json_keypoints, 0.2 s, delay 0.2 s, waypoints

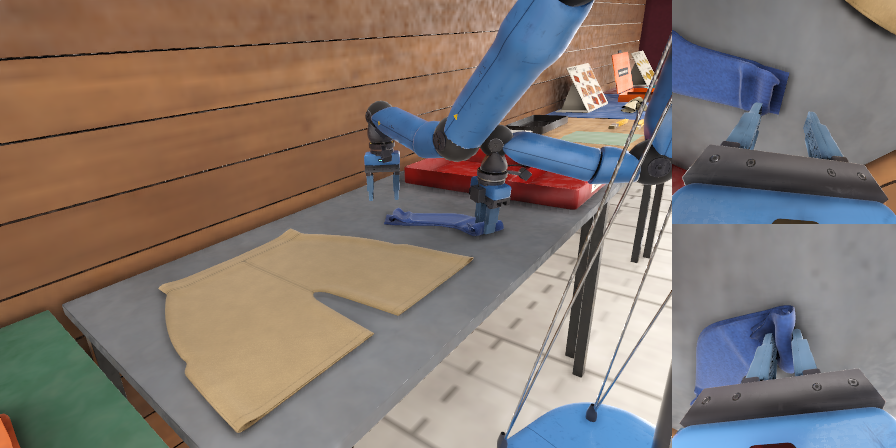R 389 19 18, 12 -2 -99, -98 17 -12, 25. L 638 152 73, 0 0 -100, 63 77 0, 60. Base. Camera -341 856 458, 82 -45 -36, -51 -86 -8
{"right": {"points": [374.2, 21.9, 137.2, 410.6, 15.2, 20.9, 366.9, 22.7, 15.3]}, "left": {"points": [638.3, 152.1, 193.3, 663.4, 183.2, 73.3, 612.6, 121.4, 73.3]}, "base": [0.0, 0.0, 0.000]}

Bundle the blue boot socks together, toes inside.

{"right": {"points": [382.5, 19.9, 136.6, 411.5, 14.5, 19.3, 382.7, 19.4, 15.7]}, "left": {"points": [638.0, 152.6, 193.2, 663.1, 183.6, 73.2, 613.1, 121.1, 73.3]}, "base": [0.4, -0.2, 0.000]}
